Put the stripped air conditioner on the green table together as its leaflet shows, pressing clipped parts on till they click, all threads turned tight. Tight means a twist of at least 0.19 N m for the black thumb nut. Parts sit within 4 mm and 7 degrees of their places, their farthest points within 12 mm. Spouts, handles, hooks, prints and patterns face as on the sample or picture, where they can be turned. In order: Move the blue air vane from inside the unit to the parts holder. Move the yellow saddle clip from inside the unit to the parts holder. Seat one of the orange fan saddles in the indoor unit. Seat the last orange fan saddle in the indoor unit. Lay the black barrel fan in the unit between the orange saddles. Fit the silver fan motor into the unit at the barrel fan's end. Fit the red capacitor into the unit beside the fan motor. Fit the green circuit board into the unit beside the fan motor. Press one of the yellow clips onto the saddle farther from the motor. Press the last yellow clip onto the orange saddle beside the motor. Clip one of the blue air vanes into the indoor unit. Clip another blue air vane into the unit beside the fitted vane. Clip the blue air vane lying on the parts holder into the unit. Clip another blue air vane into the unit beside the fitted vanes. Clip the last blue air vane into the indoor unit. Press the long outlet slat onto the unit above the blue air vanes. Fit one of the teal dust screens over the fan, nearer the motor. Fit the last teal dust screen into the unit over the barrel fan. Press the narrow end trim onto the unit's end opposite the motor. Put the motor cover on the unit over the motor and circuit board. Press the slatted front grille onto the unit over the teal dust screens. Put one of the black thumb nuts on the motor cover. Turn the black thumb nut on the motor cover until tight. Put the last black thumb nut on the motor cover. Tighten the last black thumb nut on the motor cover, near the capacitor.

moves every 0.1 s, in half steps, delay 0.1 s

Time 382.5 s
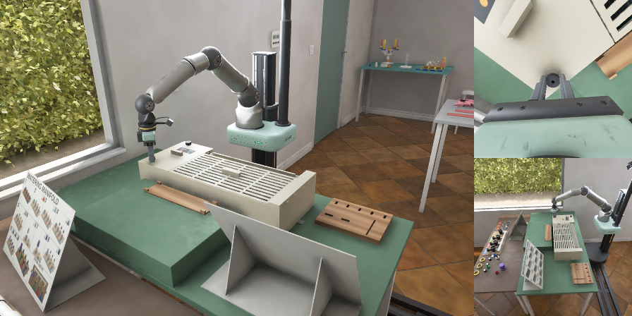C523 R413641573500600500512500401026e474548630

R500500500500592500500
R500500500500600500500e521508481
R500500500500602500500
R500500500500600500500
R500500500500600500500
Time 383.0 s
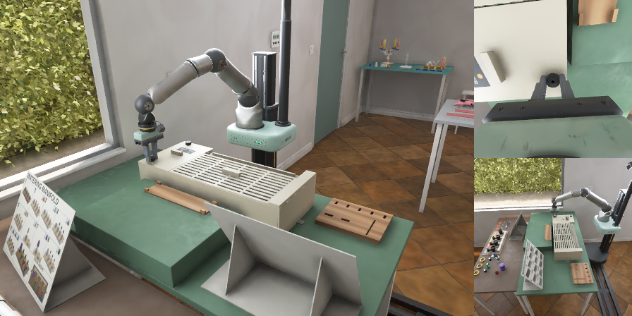C523 R413641573500600500427500432026e479550626

R500500500500600500500e523512479
R500500500500600500500
R500500500500600502500
R500500500500602500500
R500500500500602500500
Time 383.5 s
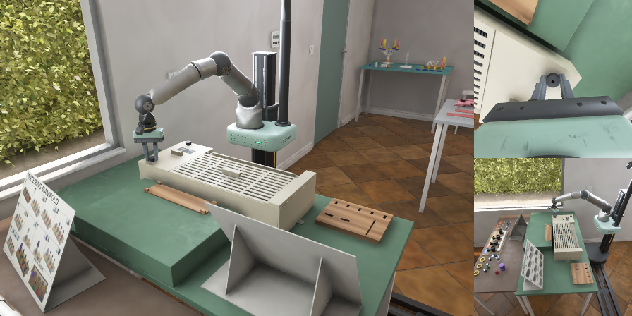C523 R413641573500600500403501522026e484553621

R500500500500600500500e519516481
R500500500500600500500
R500500500502600500500
R500500500500600500500
R498500500500600500500e517520483
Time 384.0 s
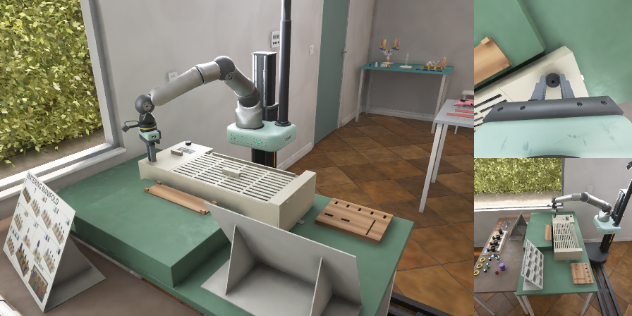C523 R413641573500600500463500593026e488557616

R500500500500602500500
R500500500500602500500
R500500500500600500500
R498500500502600500500e513522486
R500500500500600500500
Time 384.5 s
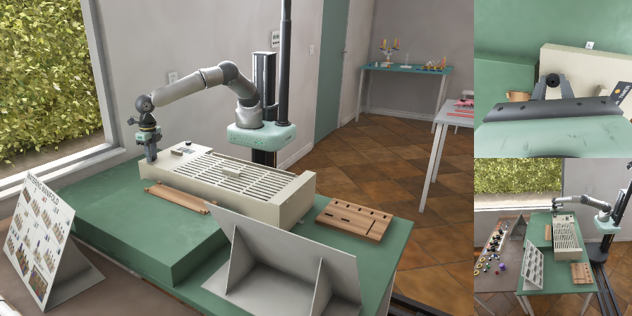C523 R413641573500600500557500582026e492563612

R500500500500600500500
R500500500500602500500e507524484
R500500500500602500500
R500500500500600500500
R500500500500600500500
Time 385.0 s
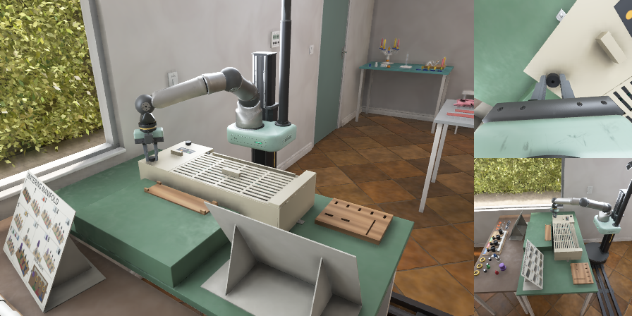C523 R413641573500600500600500499026e495568609

R500500500500600500500e506522488
R500500500500598500500
R500500500500584500500
R500500500500564500512
R500500500500536500500
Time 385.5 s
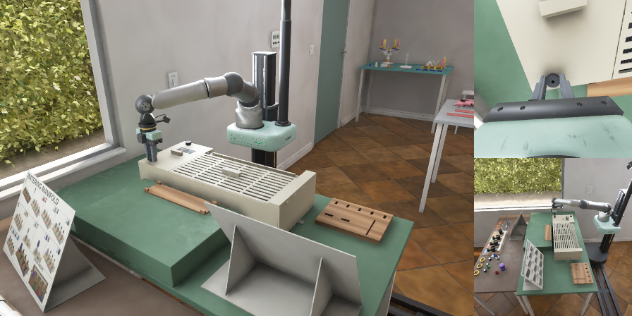C523 R413641573500600500567500425035e496572607

hold
hold
hold
hold
R500500500500474500500e498500500
R500500500500446500500
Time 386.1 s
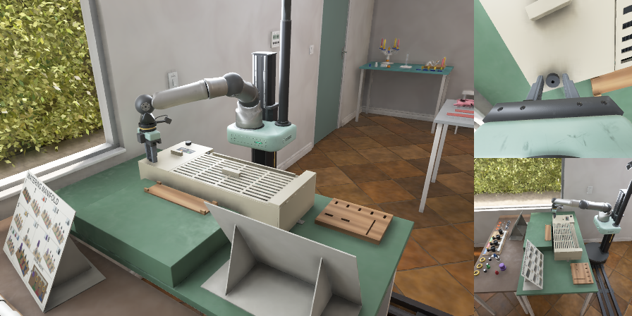C523 R413641573500600500569500428038e496572607

R500500500500424500500
R500500500500406500500e494484508
R500498500500400500500
R500498500500400500500e492484508
R500500500500400500500
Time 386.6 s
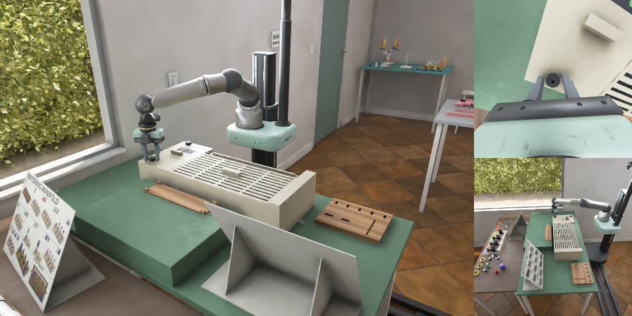C523 R413641573500600500600500506038e495568609

R500502500500398500500
R500500502500398500500e490484510
R500498500500400500500
R500500498500400500500
R498500500500400500500
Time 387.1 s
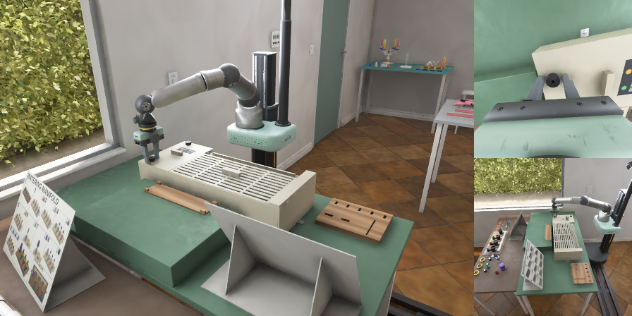C523 R413641573500600500551500586038e492562612

R500500500500400500500e490484512
R502500500500400500500
R500500502500398500500
R498500502500398500500
R500498500500400500500e490488512
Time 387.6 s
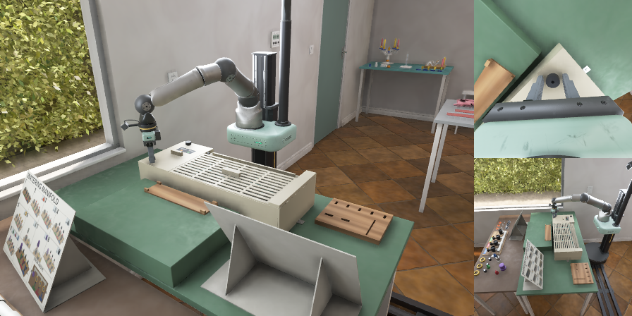C523 R412641573500600500457500590038e488557617

R500500498500400500500
R500500498500400502500
R500500502500400500500
R502500500500400500500
R498500500500400500500e485490513
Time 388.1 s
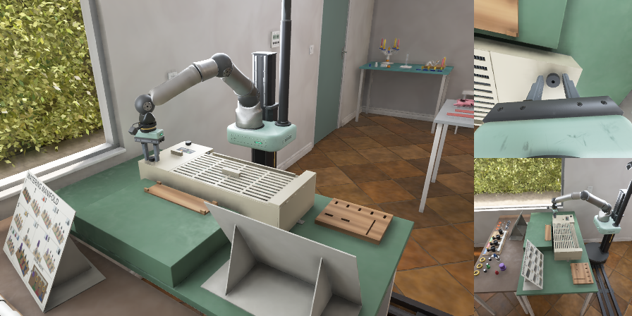C523 R412641573500600500401500515038e484553621

R500500500500400500500
R500500500500398500500
R500498502500398500500
R500500500500400500500
R500500500500400500500e485492513
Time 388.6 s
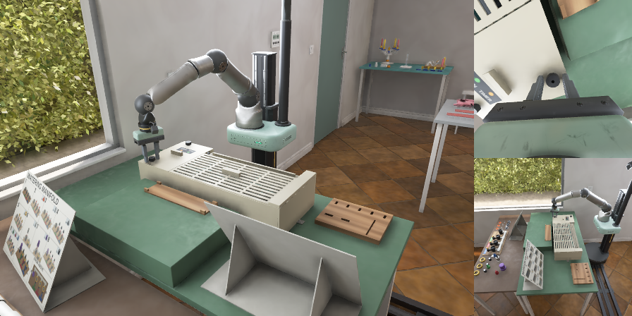C523 R413641573500600500432500427038e479550626

R500500500500400500500
R500500498500400500500
R500500500500402500500
R500500500500416500500
R500500500498436500500e492496510
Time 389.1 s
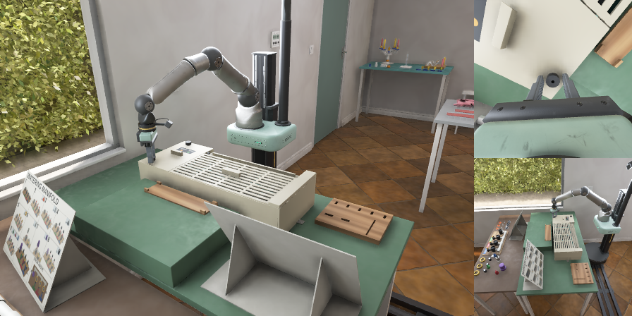C523 R413641573500600500517500402038e474548630

R500500500498466500500
R500500500500490500500
hold
R500500500500500500482
hold
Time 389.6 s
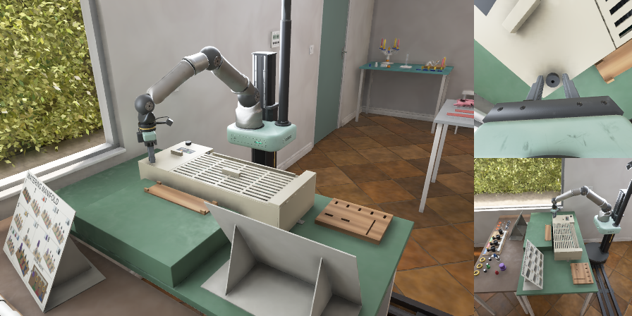C523 R412641573500600500533500406027e473548631

R500500500
hold
R500500500500502500493
hold
R500500500500500500500
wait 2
R500500500500526500500
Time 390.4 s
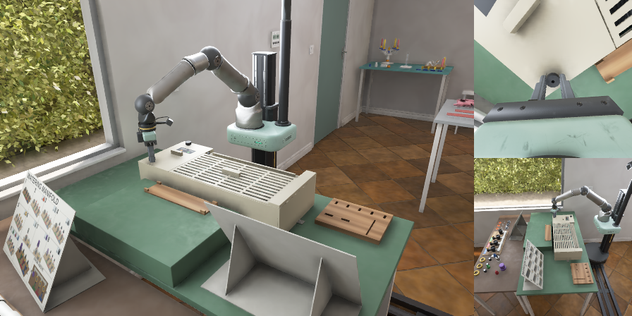C523 R412641573500600500532500405026e473548631

R500500500500554500500
R500500500500576500500
R500500500500592500500
R500500500500600500500e523508481
R500500500500602500500
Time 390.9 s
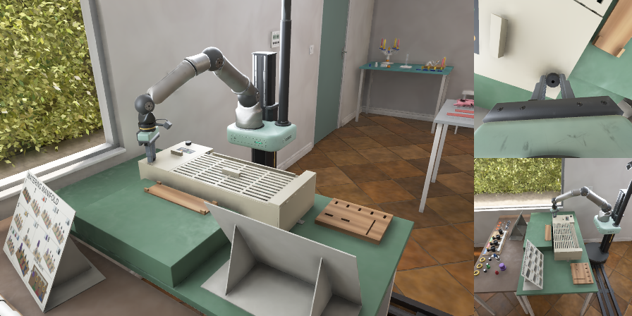C523 R412641573500600500468500405026e477549627

R500500500500600500500
R500500500500600500500
R500500498500600500500e521512481
R500500498500600500500
R500500498500602500500
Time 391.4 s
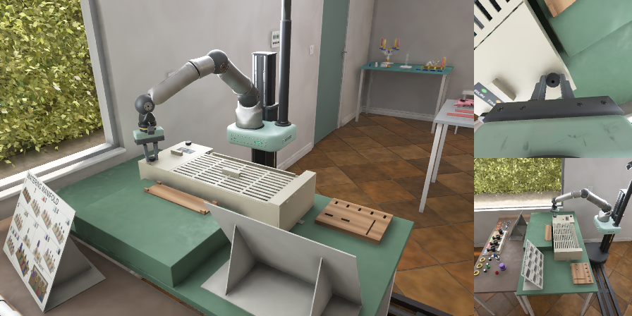C523 R413641573500600500404500474026e482552622

R500500498500602500500
R500500498500600500500e519518479
R498500498500600500500
R498500498500600500500
R498500498500600500500
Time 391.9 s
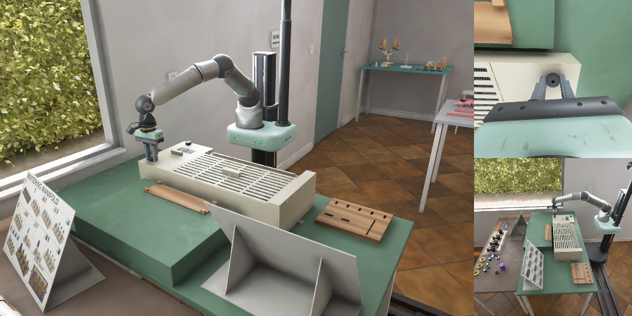C523 R413641573500600500424500565026e487556618

R498500498500602500500e515520483
R498500498500602500500
R498500500500600500500
R498500500500600500500
R498500500500600500500e513522484
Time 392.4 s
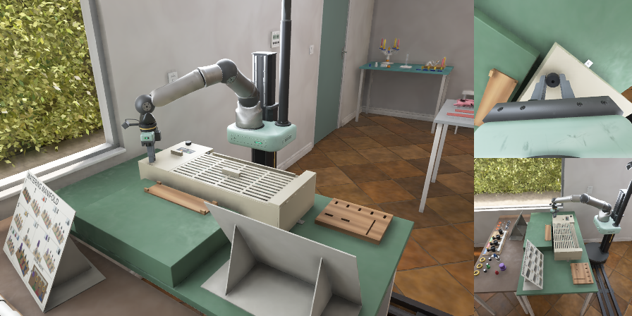C523 R413641573500600500512500599026e491561614

R498500500500600500500
R498500500500602500500
R498500500500602500500e510520488
R498500500500600500500
R498500500500600500500
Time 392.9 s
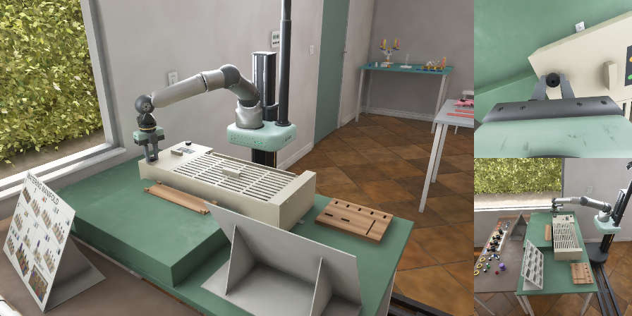C523 R413641573500600500589500546026e494566610

R500500500500602500500e510520488
R500500500500602500500
R500500500500600500500
R500500500500598500500e506520490
R500500500500584500500
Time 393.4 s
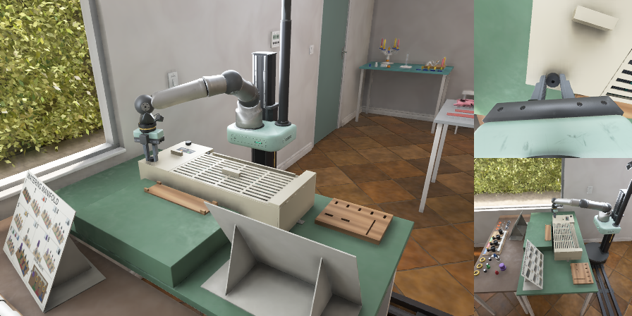C523 R412641573500600500588500452026e496572607

R500500500500564500512
R500500500500534500500
R500500500500510500500
hold
hold
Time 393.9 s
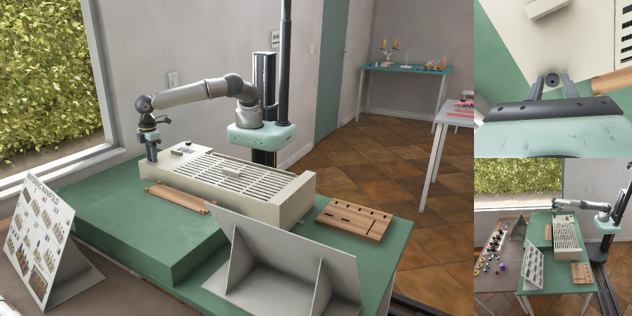C523 R413641573500600500563500422038e496573607

hold
R500500502500474500500
R500500502500446500500e498496502
R500500500500424500500
R500500498500406500500
R500498500500400500500
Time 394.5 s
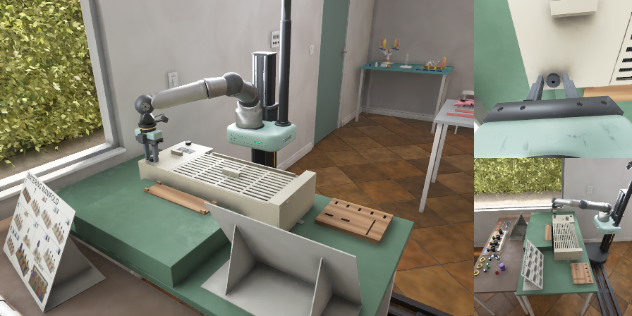C523 R413641573500600500591500459038e495570608

R500500500500400500500e496484508
R500502500500400500500
R500500500500398500500
R500498500500398500500e494482512
R500500500500400500500
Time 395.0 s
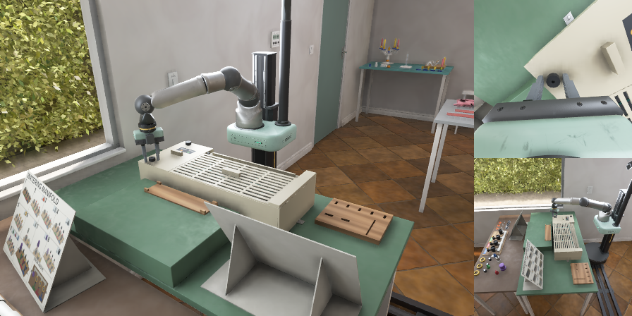C523 R412641573500600500585500552038e493565611

R500500500500400500500
R500500500500400500500e492482512
R500500500500400500500
R500500500500400500500
R500498502500398500500e487484514
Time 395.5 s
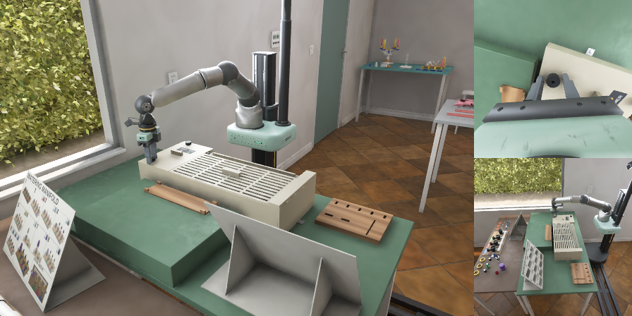C523 R412641573500600500505500600038e490559615

R500500500500398500500
R500500498500400500500
R500500500500400500500
R500500500500400500500e487486514
R500500502500400500500
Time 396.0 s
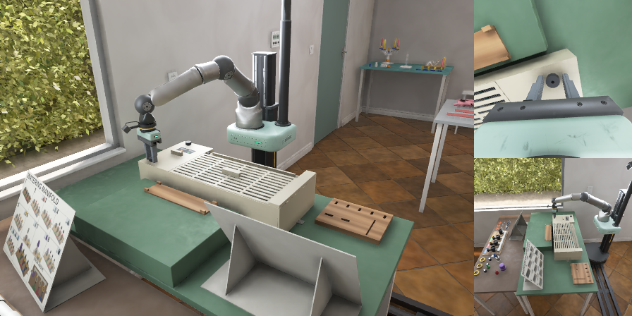C523 R412641573500600500420500560038e486555619

R500500500500400500500
R500500500500398500500
R500500500500398500500e485490513
R500500500500400500500
R500500500500400500500
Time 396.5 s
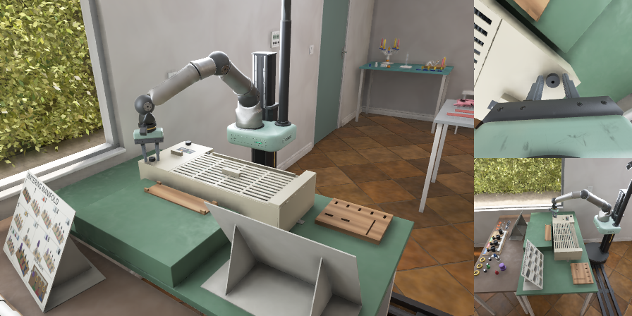C523 R412641573500600500406500467038e481552623

R500500500500400500500
R500500500500400500500
R500500500500400500500e485492515
R500500500500400500500
R500500500500402500500
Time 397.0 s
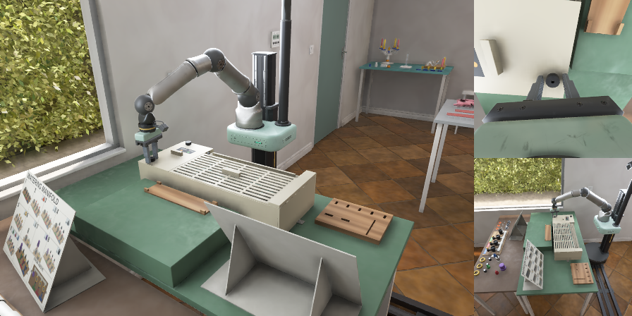C523 R412641573500600500474500403038e476549628

R498500500498416500500
R500500500498436500500
R502500500500464500500
hold
R500500500
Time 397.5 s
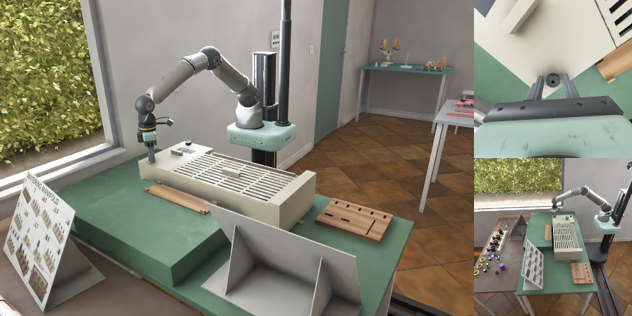C523 R413641573500600500533500406038e473548631

R500500500500502500482
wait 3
R500500500500500500492
hold
hold
R500500500500526500490e510504490
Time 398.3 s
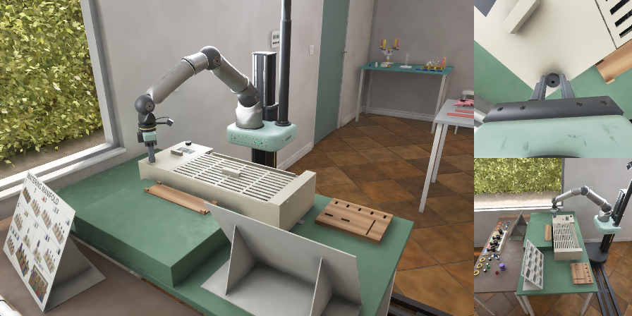C523 R413641573500600500532500405026e473548631

R500500500500554500500
R500500500500576500500
R500500500500594500500
R500500500500600500500
R500500500500600500500e523510479
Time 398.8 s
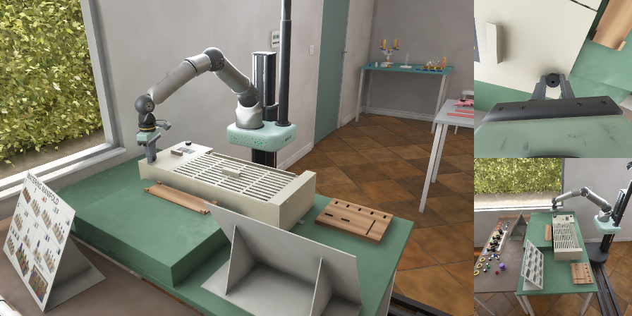C523 R413641573500600500458500409026e477549627

R500500500500600500500
R500500500500600500500
R500500500500600500500
R500500500500600500500
R500500500500600500500e521516479
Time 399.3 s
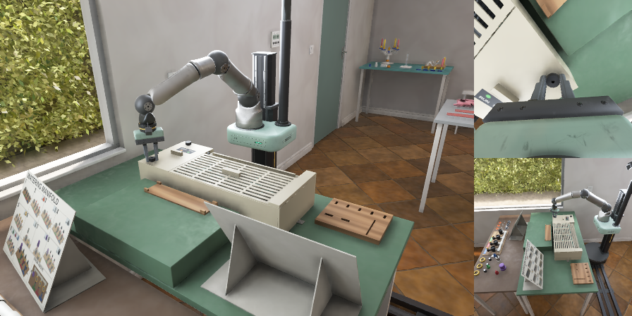C523 R413641573500600500401500483026e482552623

R500500500500602500500
R500500500500602500500
R500500500500600500500
R500500500500600500500
R500500500500600500500e517520481
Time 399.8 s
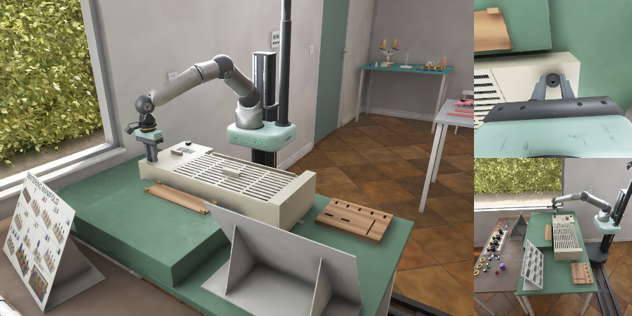C523 R413641573500600500431500572026e487556618

R500500500500600500500
R500500500500600500500
R500500500500600500500
R500500500500602500500e513520484
R500500500500602500500
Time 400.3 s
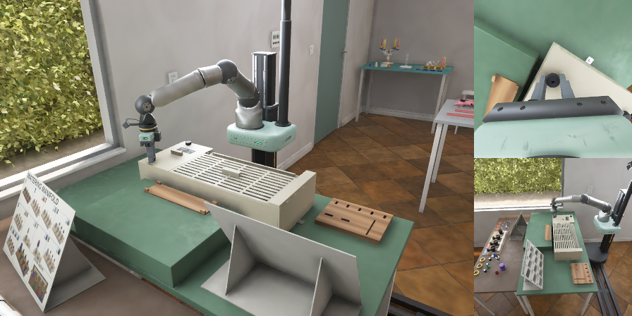C523 R413641573500600500522500598026e491561613

R500500500500600500500
R500500500500600500500e511520486
R500500500500600500500
R500500500500600500500
R500500500500602500500e511522486
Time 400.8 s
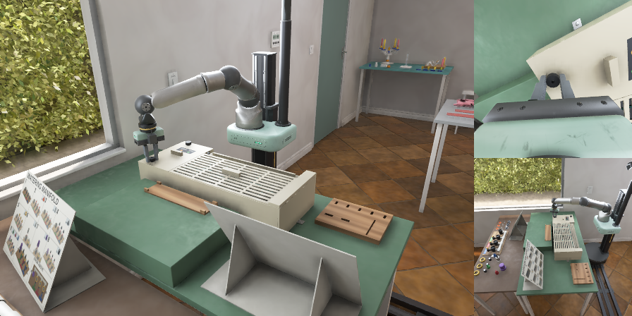C523 R413641573500600500593500537026e494566610

R500500500500602500500
R500500500500600500500
R500500500500600500500
R500500500500598500500e506522490
R500500500500584500500
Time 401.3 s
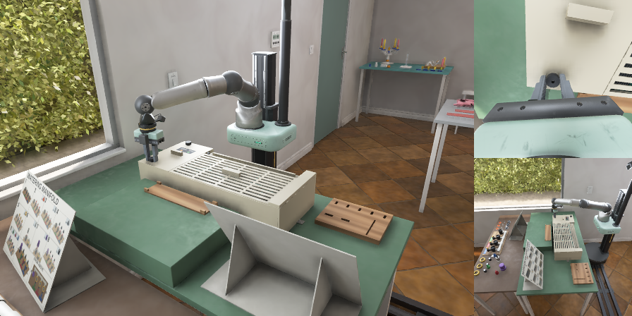C523 R413641573500600500583500445026e496572607

R500500500500564500500
R500500500500534500500
R500500500500512500500
R500500500500502500500
hold
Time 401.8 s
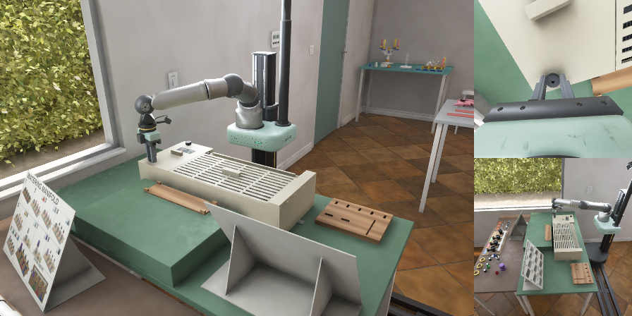C523 R413641573500600500562500422026e496573606

R500500500500500500512
hold
hold
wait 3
R500500500500494500500
R500500500500472500500
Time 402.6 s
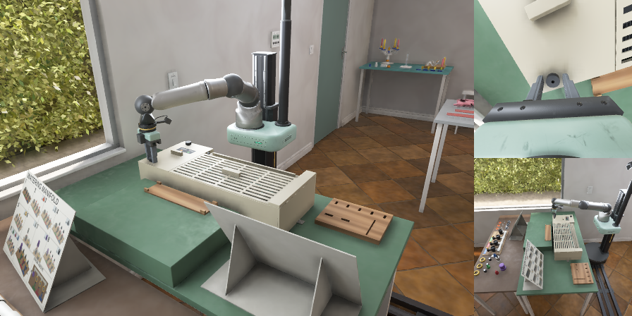C523 R413641573500600500563500422038e496573606

R500498500500448500500e498494502
R500498500500424500500
R500500500500406500500
R500500500500400500500e494484508
R500500500500400500500
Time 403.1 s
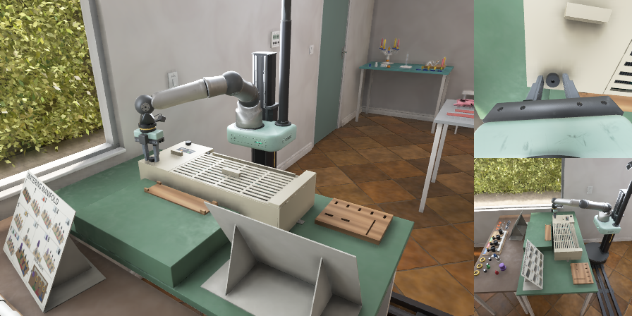C523 R412641573500600500597500478038e495570608

R500502500500398500500
R500500500500398500500e492482510
R500500500500398500500
R500500500500398500500
R500498500500400500500e492484512
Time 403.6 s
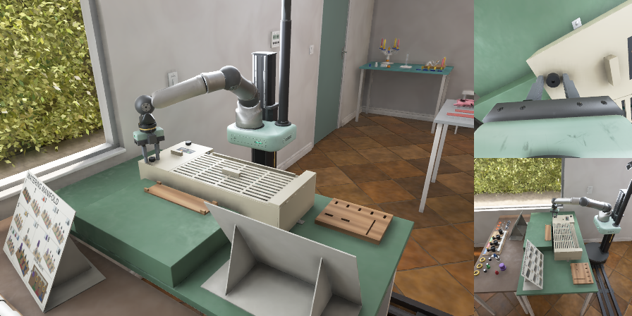C523 R412641573500600500572500569038e492564611

R500500500500400500500
R500500500500398500500
R500500500500398500500e488482512
R500500500500398500500
R500500500500398500500
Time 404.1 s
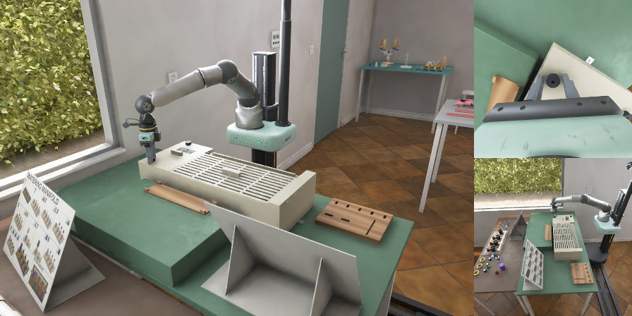C523 R413641573500600500483500599038e489559615

R500498500500398500500e487486514
R500500500502400500500
R500500500500400500500
R500498500500402500500
R500500500500416500500
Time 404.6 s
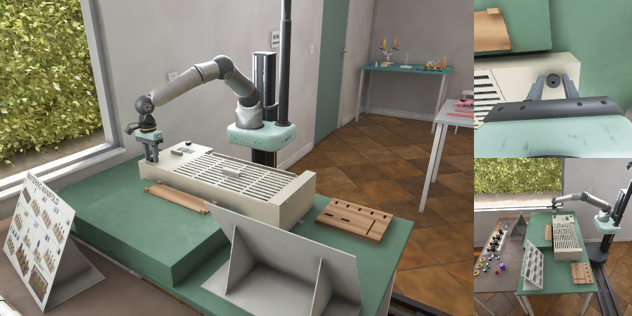C523 R412641573500600500409500541038e485554620

R500502500500436500500e492494508
R500500502500464500500
R500500500500488500500
R500500500
R500500500500500500482
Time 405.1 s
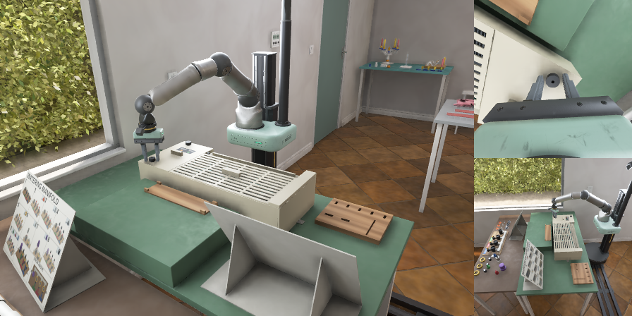C523 R412641573500600500400500502038e484553621

hold
hold
hold
R500500500500502500493
R500500500500502500504
R500500500500500500500
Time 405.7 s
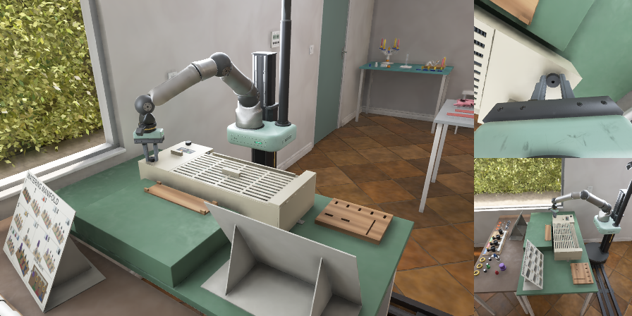C523 R413641573500600500400500502026e484553621

hold
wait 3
R500500500500526500490
R500500500500556500500
R500500500500578500500
R500500500500592500500e517516483
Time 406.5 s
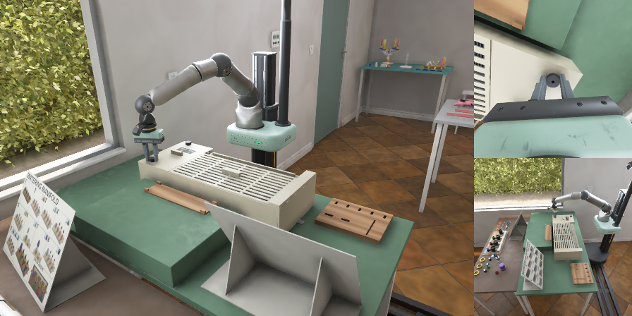C523 R413641573500600500405500531026e485555619

R500500500500600500500
R500500500500602500500
R500500500500602500500
R500500500500600500500e515520483
R500500500500600500500
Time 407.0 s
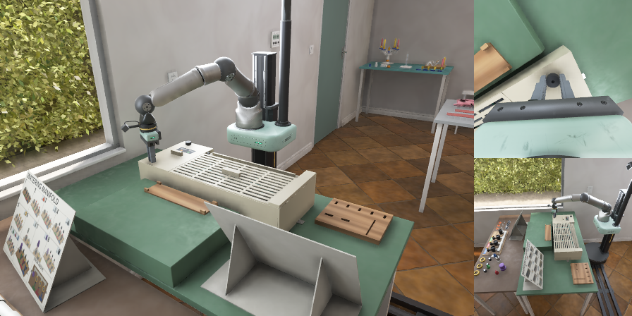C523 R413641573500600500471500596026e490559615

R500500500500602500500
R500500500500602500500e513520484
R500500500500604500500
R500500500500604500500
R500500500500482500500e498498502
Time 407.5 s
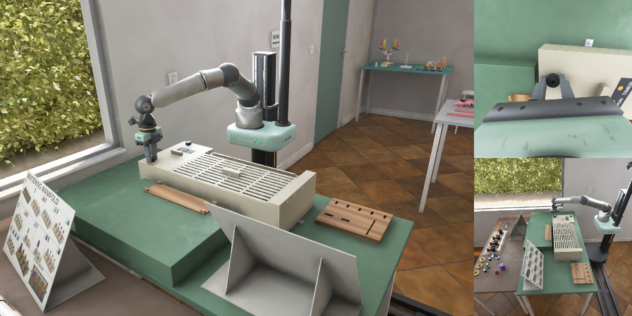C523 R413641573500600500562500579026e493564611

hold
hold
hold
hold
R500500500500520500500
